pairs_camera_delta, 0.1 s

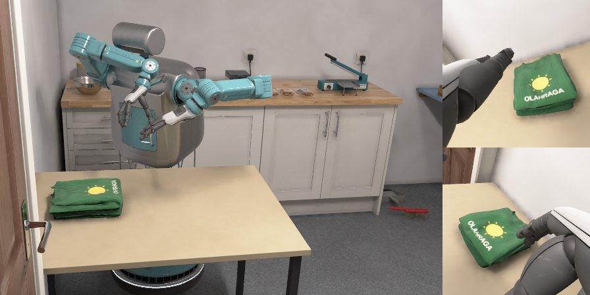R -318 -98 1945, 15 99 8, -74 17 -65, 96, tips 15 -12 123, 21 106 124, 4 106 125. L -188 -34 1791, -27 78 56, 84 -9 54, 29, tips 55 -104 75, 27 -143 97, 5 -153 102. Base. Camera 856, 5 -94 -35

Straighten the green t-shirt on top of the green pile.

done
